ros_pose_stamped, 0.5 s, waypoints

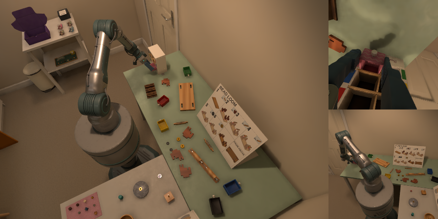R 658 235 75, 39 -21 -89, 45 89 -1, 55. Base. Camera -147 -691 1164, 39 41 -82, 61 -78 -10
pose: {position: {x: 0.6576, y: 0.2346, z: 0.0750}, orientation: {x: 0.226, y: 0.947, z: -0.060, w: 0.221}}
gripper: {position: 0.0551}
base: {forward: 0.0000, left: 0.0000, turn_left: 0.000}

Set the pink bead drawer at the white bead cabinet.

pose: {position: {x: 0.6710, y: 0.2273, z: 0.0750}, orientation: {x: 0.227, y: 0.946, z: -0.062, w: 0.222}}
gripper: {position: 0.0822}
base: {forward: 0.0003, left: -0.0007, turn_left: 0.000}
